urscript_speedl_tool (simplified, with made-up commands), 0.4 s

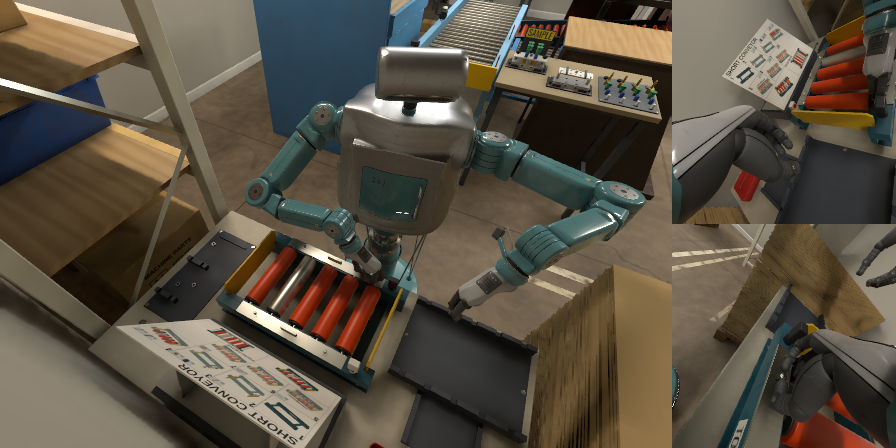R 107 870 528, 1 100 -1, 79 -1 -62, 7, tips 16 31 105, 21 62 108, 6 45 71. L 304 694 340, -1 100 0, 89 1 45, 20, tips 15 -29 125, 21 -64 125, 4 -64 125. Base. Camera 941, 1 76 65, 100 -1 0

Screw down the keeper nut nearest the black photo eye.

right: speedl(in_tool([0.000, 0.000, 0.000, 0.00, 0.00, 0.00]), a=5)
right: rq_move(255)
right: set_thumb([-0.004, 0.014, -0.002])
right: set_index([0.001, -0.018, -0.003])
right: set_middle([0.000, 0.000, 0.000])
left: speedl(in_tool([0.000, 0.000, 0.000, 0.00, 0.00, 0.00]), a=5)
left: rq_move(202)
left: set_thumb([0.000, 0.000, 0.000])
left: set_index([0.000, 0.000, 0.000])
left: set_middle([0.000, 0.000, 0.000])
set_base([0.000, 0.000, 0.000])
